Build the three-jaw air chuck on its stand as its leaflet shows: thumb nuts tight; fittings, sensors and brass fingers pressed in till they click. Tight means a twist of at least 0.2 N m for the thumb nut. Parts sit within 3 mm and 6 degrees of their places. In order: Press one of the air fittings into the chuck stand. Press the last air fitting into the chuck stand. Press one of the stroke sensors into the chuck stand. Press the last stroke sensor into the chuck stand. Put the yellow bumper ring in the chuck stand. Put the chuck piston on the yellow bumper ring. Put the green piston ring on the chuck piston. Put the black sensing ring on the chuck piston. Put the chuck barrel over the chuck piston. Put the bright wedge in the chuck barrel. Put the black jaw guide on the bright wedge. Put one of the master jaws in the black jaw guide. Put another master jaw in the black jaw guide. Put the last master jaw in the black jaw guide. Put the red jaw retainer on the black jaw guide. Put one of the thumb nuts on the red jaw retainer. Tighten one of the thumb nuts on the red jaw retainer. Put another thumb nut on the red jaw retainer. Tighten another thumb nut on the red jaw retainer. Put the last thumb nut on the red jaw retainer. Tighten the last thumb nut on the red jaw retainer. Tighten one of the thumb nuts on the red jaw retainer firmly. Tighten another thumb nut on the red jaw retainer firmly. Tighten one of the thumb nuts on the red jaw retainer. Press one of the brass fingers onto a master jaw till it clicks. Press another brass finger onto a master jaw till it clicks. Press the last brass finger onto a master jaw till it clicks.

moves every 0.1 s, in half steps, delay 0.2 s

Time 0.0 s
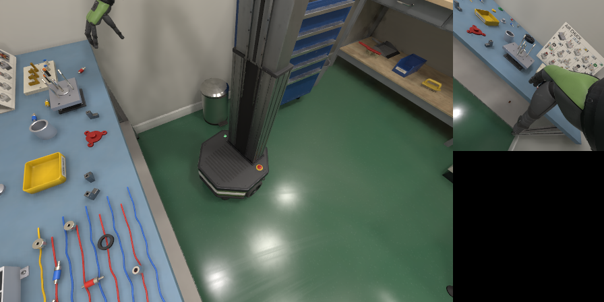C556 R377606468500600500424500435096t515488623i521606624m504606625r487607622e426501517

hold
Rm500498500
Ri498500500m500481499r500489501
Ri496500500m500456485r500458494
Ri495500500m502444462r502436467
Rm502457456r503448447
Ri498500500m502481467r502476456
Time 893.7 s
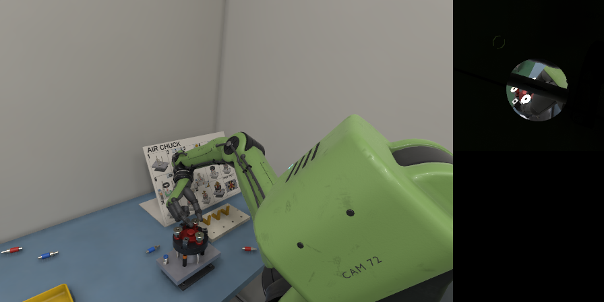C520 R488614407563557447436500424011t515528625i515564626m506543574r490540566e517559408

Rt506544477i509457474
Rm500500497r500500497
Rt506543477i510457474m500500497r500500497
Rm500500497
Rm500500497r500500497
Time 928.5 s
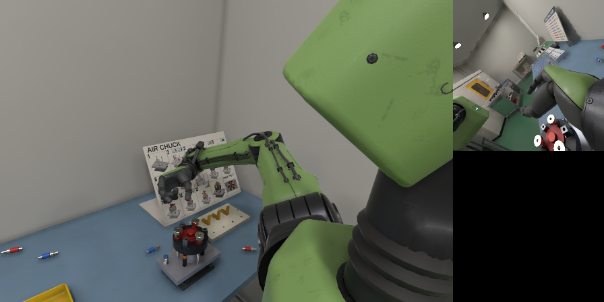C520 R477587397539516409408500461019t515523624i515571625m506543574r490540566e535555413

R501452498e500456500
R501452498e500456500
R501452498e500456500
R501456498e500456500
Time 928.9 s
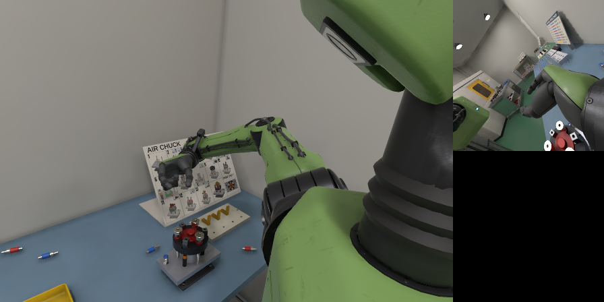C520 R477577397539516409408500461019t515523624i515571625m506543574r490540566e535545413

R501456498e500456500
R501454498e500456500
R501452498e500456500
R503452499e500456500
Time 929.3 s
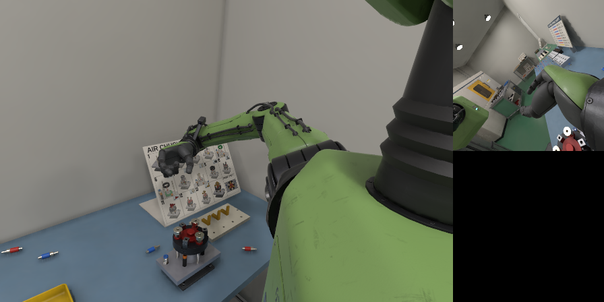C520 R477568397538516409408500461019t515523624i515571625m506543574r490540566e535535413

R503450499e500456500
R501450498e500456500
R501454498e500456500
R501454498e500456500
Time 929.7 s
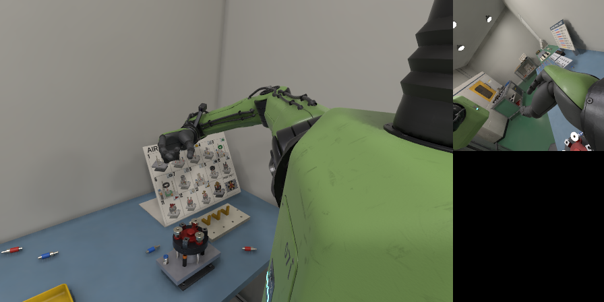C520 R477557397539516409408500461019t515523624i515571625m506543574r490540566e535525413

R501454498e500456500
R501452498e500456500
R501452498e500456500
R501452498e500456500
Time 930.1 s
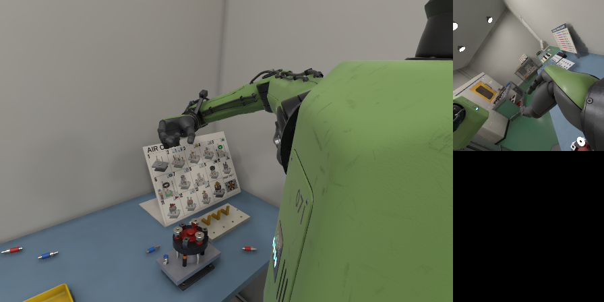C520 R477549397539516409408500461019t515523624i515571625m506543574r490540566e535518413

R501454498e500456500
R501456498e500456500
R501460498e500458500
R501468498e502462501
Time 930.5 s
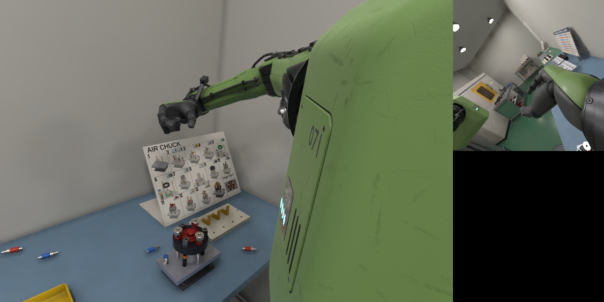C520 R477538397538516409408500461019t515523624i515571625m506543574r490540566e535505413

R501476498e500474500
R500484500e500484500
R500492500e500494500
hold
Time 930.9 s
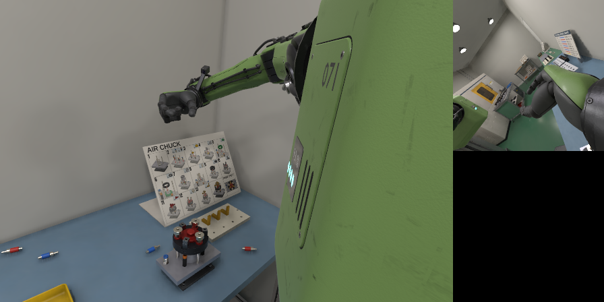C520 R477533396538516409408500461019t515523624i515571625m506543574r490540566e535499413

hold
hold
B500500493
B500500477
R502498501 B500500457
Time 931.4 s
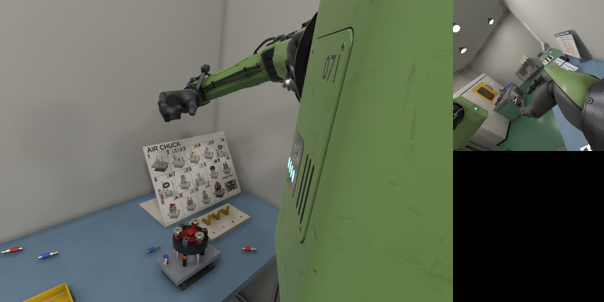C520 R477532396538516409408500461019t515523624i515571625m506543574r490540566e535499413

R505500503 B500500444
B500500439
B500500443
R498498499 B500500453
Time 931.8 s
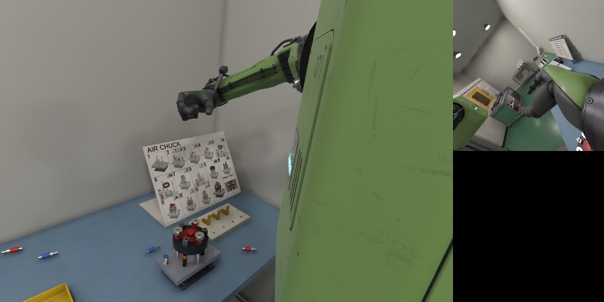C520 R490532403528516406404500471019t515523624i515571625m506543574r490540566e549499413

B500500469
R495498497
hold
hold
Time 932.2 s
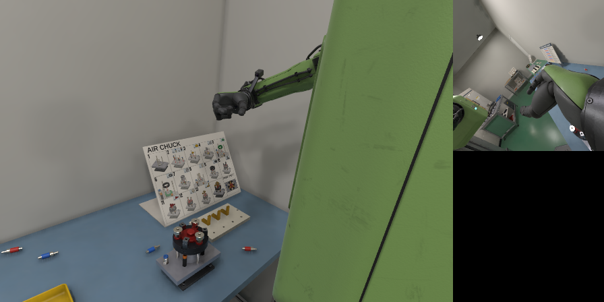C520 R508532410515516402401500485019t515523624i515571625m506543574r490540566e567499412

hold
hold
R501500498
hold
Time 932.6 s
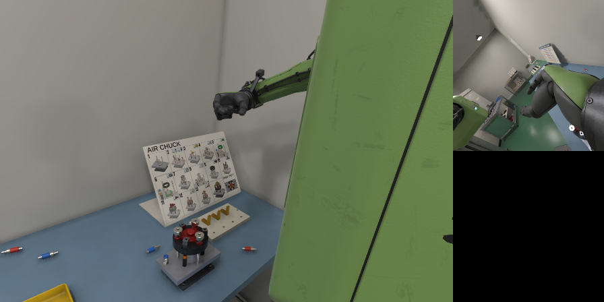C520 R507532410515516402401500485019t515523624i515571625m506543574r490540566e567499412

hold
hold
R500498500
R500496500
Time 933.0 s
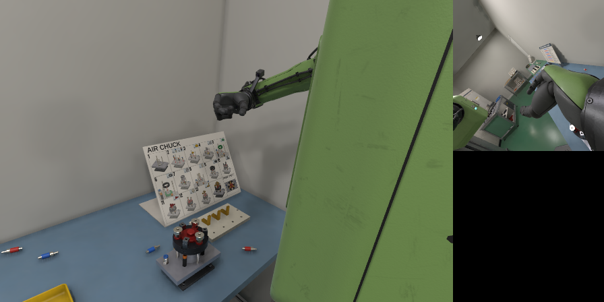C520 R507532410515516402401500485019t515523624i515571625m506543574r490540566e567499412

hold
hold
hold
R491504505504508502500t500501500
R481512511506516505500t501511498i501490498m500501499r500500499
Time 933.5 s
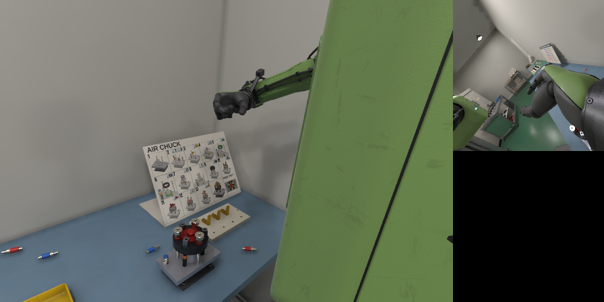C520 R507532410515516402401500485019t515523624i515571625m506543574r490540566e567499412

R472520517509522509500t500503500i500497500m500501500r500500501
R466524526511526510500t501509498i501492498r500500499
R462524533513530511500t501518495i502483495m500500498r500500497
R460526536515532511500t500502500i500498500m500500501r500500499
